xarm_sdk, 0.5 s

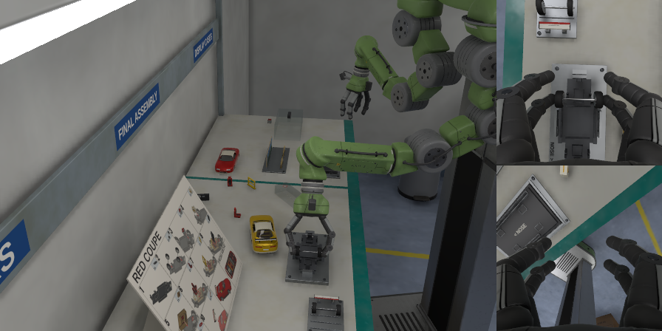R 162 -473 160, 10 -1 -100, -79 -60 -7, 72, tips 18 -44 147, 18 44 146, -18 44 146, -18 -44 146. L 518 278 71, 12 45 -88, 96 -27 0, 64, tips 18 40 146, 18 -40 146, -18 -41 147, -18 41 147. Base. Camera 830 1385 875, -12 -89 -44, -99 14 0
right.set_servo_cartesian([162.0, -473.4, 160.4, -176.2, -4.0, -52.9])
right.set_gripper_position(482)
right.move_thumb(18.4, -44.0, 146.9)
right.move_index(18.4, 43.6, 146.4)
right.move_middle(-18.4, 43.6, 146.4)
right.move_ring(-18.4, -43.6, 146.4)
left.set_servo_cartesian([518.2, 278.0, 71.2, -179.8, -28.0, 74.4])
left.set_gripper_position(433)
left.move_thumb(18.4, 39.9, 146.4)
left.move_index(18.4, -40.3, 146.1)
left.move_middle(-18.4, -40.5, 146.5)
left.move_ring(-18.4, 40.9, 146.6)
base.move(0.0, 0.0, 0.0)

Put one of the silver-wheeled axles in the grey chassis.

right.set_servo_cartesian([161.8, -473.6, 160.3, -176.1, -4.0, -52.9])
right.set_gripper_position(487)
right.move_thumb(18.4, -43.9, 146.0)
right.move_index(18.4, 44.3, 146.6)
right.move_middle(-18.4, 44.3, 146.6)
right.move_ring(-18.4, -44.3, 146.6)
left.set_servo_cartesian([518.6, 279.4, 52.1, -180.1, -28.3, 74.0])
left.set_gripper_position(436)
left.move_thumb(18.4, 40.1, 146.4)
left.move_index(18.4, -40.6, 145.9)
left.move_middle(-18.4, -38.2, 147.1)
left.move_ring(-18.4, 36.9, 146.6)
